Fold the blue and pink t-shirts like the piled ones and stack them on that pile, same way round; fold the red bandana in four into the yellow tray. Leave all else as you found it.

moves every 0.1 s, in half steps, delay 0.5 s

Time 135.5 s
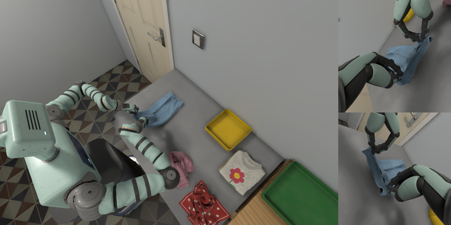C561 R434715354503600505539494592000t516537602i520548605m504548604e474678274 L416715376508600502405508471000t512460602i522457604m504453605e333689414

Lm501510495
R499496498 Li498516492
Li498513493
L501498497
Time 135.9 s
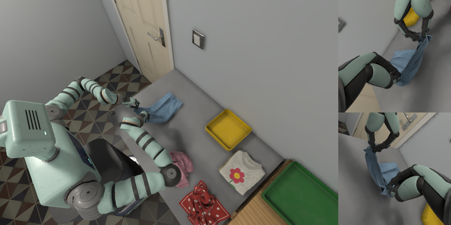C561 R438705357503600505539494592000t516537602i520548605m504548604e475671275 L420705380508600502405508471000t510460601i516454605m503453605e337681416

Lt506480490
R501498497 L499496498
R501500497
hold
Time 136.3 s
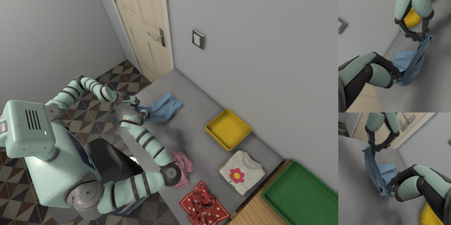C561 R439703358503600505539494592000t516537602i520548605m504548604e475670276 L421703381508600502405508471000t511460602i518458604m504453605e337680416

hold
L498498497
R492496490 L491498491
R483496482 L481498483
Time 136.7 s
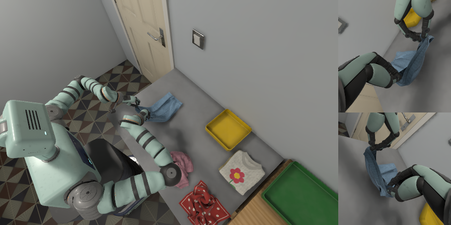C561 R439703358503600505539494592000t516537602i520548605m504548604e475670276 L421703381508600502405508471000t510460602i516462602m504452605e337680416

R476498477 L476496477
R472498474 L474496473
R473498476 L475496475
R479496479 L480496481
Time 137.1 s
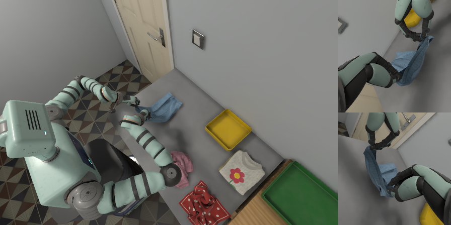C561 R439704358503600505539494592000t516537602i520548605m504548604e475670276 L421703381508600502405508471000t510459602i516461602m504452606e337680416

R489496488 L489496488
hold
L499498498
hold
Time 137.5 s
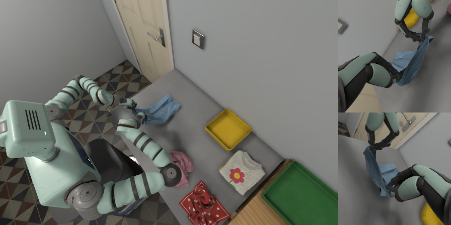C561 R433704353503600505539494592000t516537602i520548605m504548604e475669276 L415703375508600502405509471000t510459602i516461602m504452606e336679417

R500496500 L500498500
R513496511 L513498511
R527498524 L527496524
R537498534 L539498533
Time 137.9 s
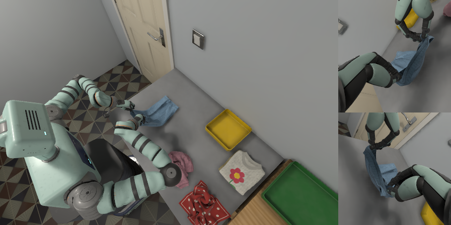C561 R432704351503600505539494592000t516537602i520548605m504548604e475669276 L414703374508600502405508471000t510459602i516461602m504452606e336679417

R545498539 L546498541
R549500544 L549498546e517514493
R554500548 L551502547
R558506550 L556506551
